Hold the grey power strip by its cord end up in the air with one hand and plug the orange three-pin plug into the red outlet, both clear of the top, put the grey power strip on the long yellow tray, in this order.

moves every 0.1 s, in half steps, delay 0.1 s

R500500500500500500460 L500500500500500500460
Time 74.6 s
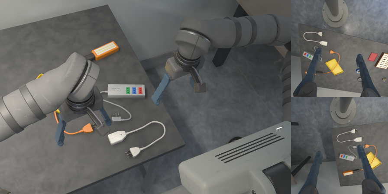C558 R546705382500600500412500453124e627653402 L481702346500600500412500452124e417654294

R502502502498504498460 L503504507500488500500
R501506506495510495460 L509510518498472498500
R504512513487522490500 L519520535497446493500
R505516517482532487500 L526530553495422491500
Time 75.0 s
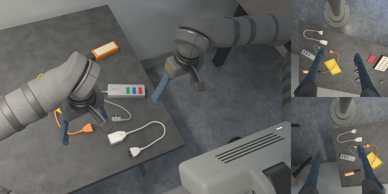C558 R547706383502600498410501456123e626653402 L482703347501600500417501444095e417654295

R508522524477542482460 L532538566494402489500
R510524526473548479483 L535542573494392489500
R509526530471554477500 L536544575494386489500
R509528530472556475500 L536544575494386489500e523568555
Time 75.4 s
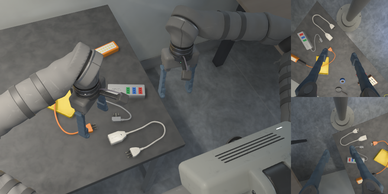C558 R548709387510598482402506479072e625655403 L487709358508600498461501408084e420661305

R509528530472556475500 L536544575496386489500e524572551
R507528530472556475500 L536544575496386489500
R507528530470556475500 L536544575496386489500
R507528530470556475500 L536544577494386489500
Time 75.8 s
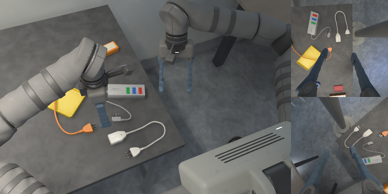C558 R549714392515591461403520511072e622660404 L493717371514599502528498404084e425672314

R507528530469554477500 L536546577491384490500
R507526530471554477500 L536550577487384490500e547568548
R507526532472556475500 L536554575485386491500e553570549
R505526531472556475500 L536558575481388491500
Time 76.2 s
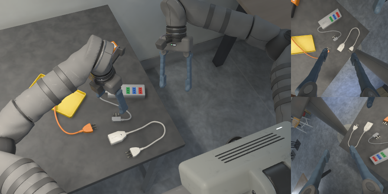C558 R551719397511580441415538536072e621667405 L500725385517598506582489444084e431683322

R505526531470556475500 L536560575477388490500
R505526531469556477500 L536562575473388490500
R505526533470556475500 L537564573471390489500
R505526533472556475500 L537566573469390489500e570546542
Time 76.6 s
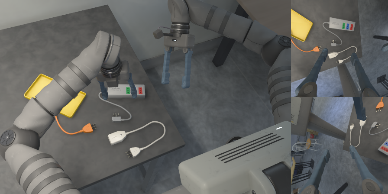C558 R551723403499566425437558552072e621674405 L506735398520598503597480509084e442694331

R505526533472556475500 L537566573469390489500e567534537
R505526533471556477500 L535566573469390489500e569530536
R503526533471554477500 L536566575469390489500e567526533
R503524531473550479500 L536566575470390487500e572528530
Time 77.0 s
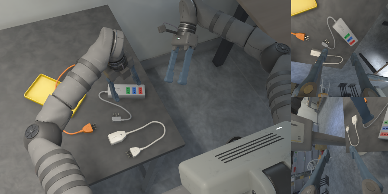C558 R552728408481554418466575557072e623681404 L512747410526597499569482570084e455700338

R502522527477544482500 L535562571471396489500e568520527
R502518523480538485500 L530556564475406490500e563516525
R501514518484528487500 L524544553481424493500
R502510514489520490500 L518532539487444494500
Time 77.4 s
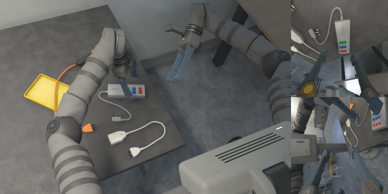C558 R553731413466545418489585551072e627688403 L518757422533594499516495599084e467704343

R501506508493514495500 L512518526492464497500
L506508513
hold
hold
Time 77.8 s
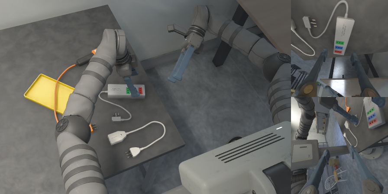C558 R553732414460543419496587548072e629691402 L520760426535594502495500600084e473705345

L500504500
L502518500
L504534501
L508552501
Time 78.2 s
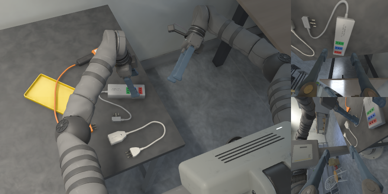C558 R553732414460543419496587548072e629691402 L520762426535594502495500600084e473706345

L508558501
L508554501
L506544499
L504526501
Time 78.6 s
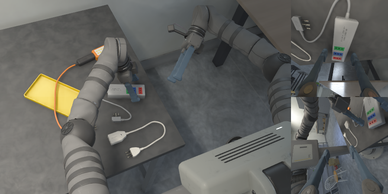C558 R553732414460543419496587548072e629691402 L521771426535594502495500600084e476709345

L502512500
hold
L500502500500500500460
L500500500500500500460
L500500500500500500460
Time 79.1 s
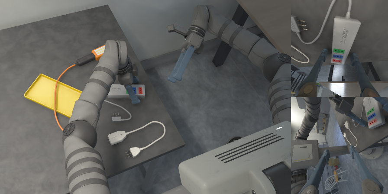C558 R553732414460543419496587548072e629691402 L522774426535594502495500600084e477711344

hold
L500500500500500500460
L500500500500500500460
L500500500500500500490
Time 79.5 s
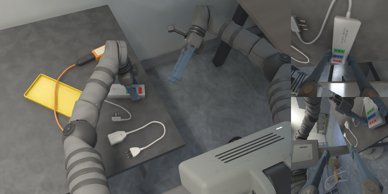C558 R553732414460543419496587548072e629691402 L522774426535594502495500600051e477711344

L500500500500500500490
L500500500500500500490
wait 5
L501480496500504500500
L504458488500510502500
L507446471501524506500
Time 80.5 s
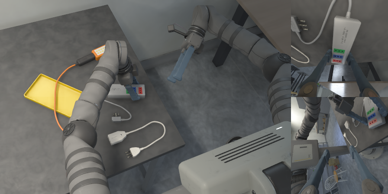C558 R553732414460543419496587548072e629691402 L522773426535594502495500600050e477710344

L512448451500540512500
L512458437500552514500
L511464431497558516500
L509470431499562516500
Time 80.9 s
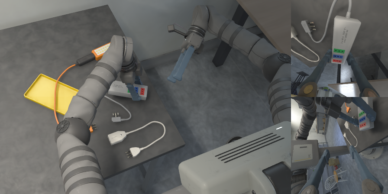C558 R553732414460543419496587548072e629691402 L524764418528596496519499598050e471705344

L505470432499562516500e479468503
L500472435502562514500
L494470440504562515500
R496502497500502498500 L489472443506562515500
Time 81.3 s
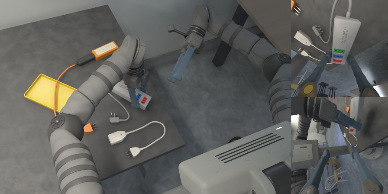C558 R553732414460543419496587548072e629691402 L525759408517598490549501587050e468701345

R493504493498504498500 L486472447506560515500
R488506486497508495500e513522492 L482474450508560513500
R483506483493512495500 L481478456508560511500
R477506478491516492500 L476480462510560512500
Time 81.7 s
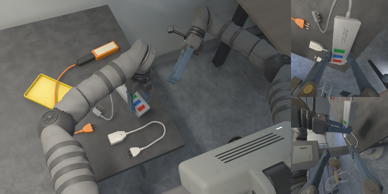C558 R552733413459543419498588548072e630692402 L522755398505599490577503564050e462694344

R472508475491518492500 L475484469511560510500
R468512470491518492500 L474486475513560508500
R462516470491518494500 L473490479513560506500
R458518471491516494500 L472494485515560507500
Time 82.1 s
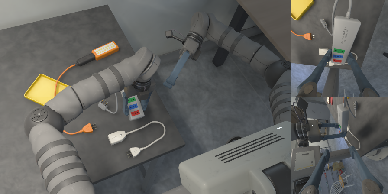C558 R547734409454541421506590543072e633697399 L518752393496600497594504533050e456688342

R458520473493514495500 L473496492515560505500e459490475
R458518475494510497500 L474500498516560503500
R459520477496506497500 L477502502516560501500
R462520482 L476504508516560501500
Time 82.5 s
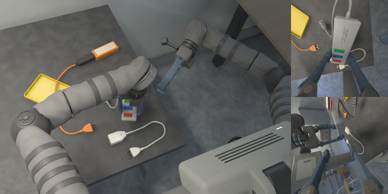C558 R539738404448539424513592538072e634703397 L513751391495599509600506493050e447686336

R466518484 L480506513516558499500
R472514487500502500500 L481506515514554498500
R473514490 L484506514513548496500
R479512491 L488504510511538498500
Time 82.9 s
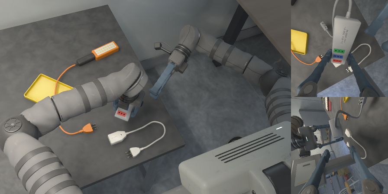C558 R534740401448539424514592537072e631705397 L510752393499598518593507463050e442686333

R483510493 L491504507509526497500
R487506494 L497502504506516499500
R488504496
hold
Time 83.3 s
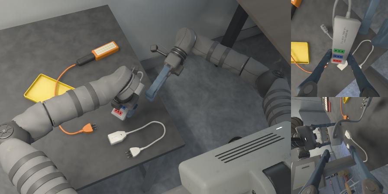C558 R531742400448539424514592537072e629707397 L508753394505597523584509447050e438687329

R496502499
hold
hold
hold
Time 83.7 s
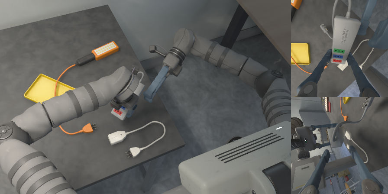C558 R530743400448539424514592537072e628707397 L508753394505597524584509446050e438687329

hold
hold
hold
hold
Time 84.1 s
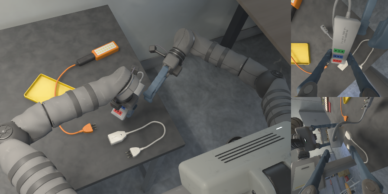C558 R530743400448539424514592537072e628707397 L508753394505597524584509446050e438687329

hold
hold
hold
R483502503
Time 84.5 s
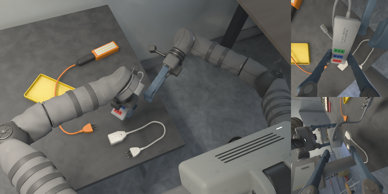C558 R530743400448539424514592537072e629707397 L508753394505597524584509446050e438687329

R462506508
R441510515
R430510517
R437510516
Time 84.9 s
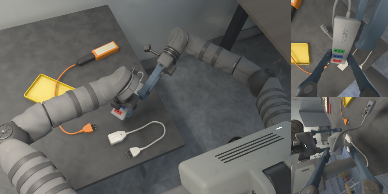C558 R523744401448538424514592537072e623707398 L508753394505597524584509446050e438687329

R449508512
hold
R488502502
hold
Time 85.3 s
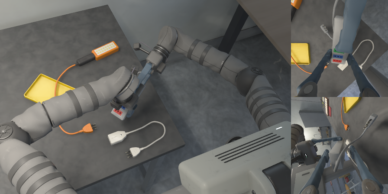C558 R515745403448538424514592537072e612707399 L508753394505597524584509446050e438687329

R498500500500500500460
R500500500500500500460
R500500500500500500460
hold
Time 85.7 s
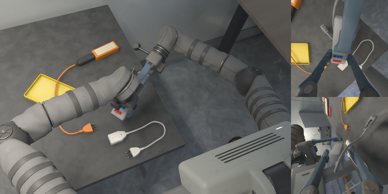C558 R515745403448538424514592537072e612707399 L508753394505597524584509446050e438687329

R500500500500500500460
R500500500500500500460
R500500500500500500468
R500500500
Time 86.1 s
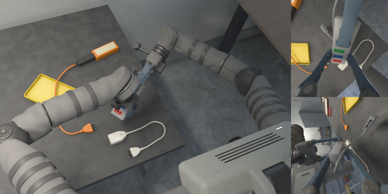C558 R515745403448539424514592537030e612707399 L508753394505597523584509446050e438687329

hold
hold
L500500500500500500527
hold
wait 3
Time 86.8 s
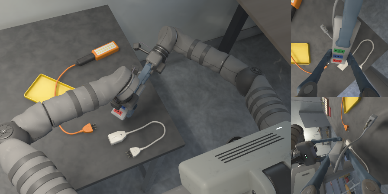C558 R515745403448539424514592537029e612707399 L508753394504597523584509446058e438687329

hold
hold
hold
L497490495
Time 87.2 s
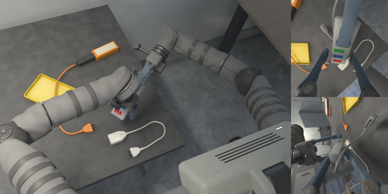C558 R515745403448539424514592537029e612707399 L508753394505597523584509446078e438687329

L494472487
L485452477498490498500
L471440465493474493500
L456450462486448486500
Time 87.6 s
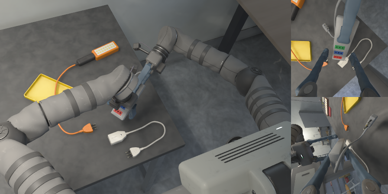C558 R515745403448539424514592537029e612707399 L507748392505597523586508449078e437684328

L441478466480422476500
L434506471474404471482
L429522474471396469500
L431526476471392469500
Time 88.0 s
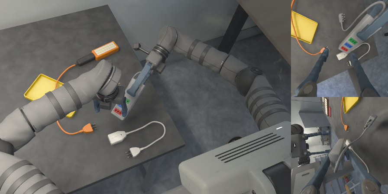C558 R515745403448539424514592537029e612707399 L497744386510598515599491493078e430685320

L436530481471392469500
L444532485471392469500e481564444
L453536488471392469500
L461538492471392469500
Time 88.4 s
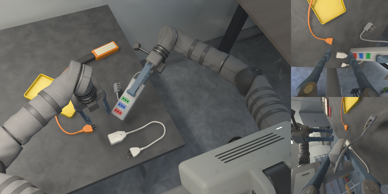C558 R515745403448539424514592537029e612707399 L486749383522597507580478556060e425694310

L466542494471392469500
L470544497472392471500
L472544497472392471500
L474542500472396471500
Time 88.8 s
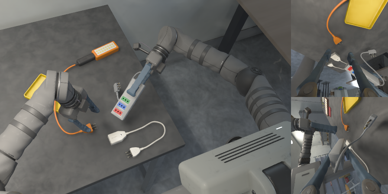C558 R515745403448539424514592537029e612707399 L480757382536593510516483597060e425709299

L476538500476406474500
L480532501479422478500
L486522500485442483500
L492514501492462489500
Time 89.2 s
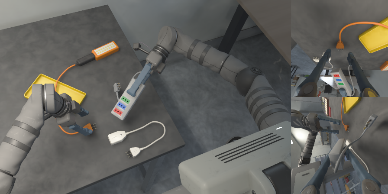C558 R515745403448539424514592537029e612707399 L476763382542589517470496595060e425715292

hold
hold
hold
hold
L502516500
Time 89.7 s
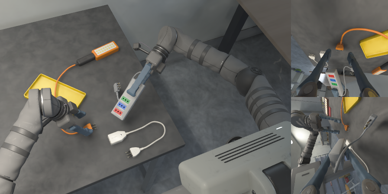C558 R515745403448539424514592537029e612707399 L475764382543588520459500591060e426718289

L504530501
L508544503
L510546504
L508544503
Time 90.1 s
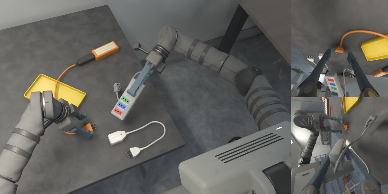C558 R515745403448539424514592537029e612707399 L476769382543588520459500591060e427720289

L506538503500500500500
L504524501
hold
hold
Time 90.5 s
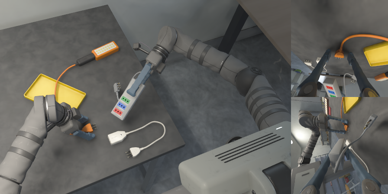C558 R515745403448539424514592537029e612707399 L477775382543588519459500591060e429723289

L502502500500500500490
L502502500500500500490
L502502500500500500490
hold
L500502500500500500460
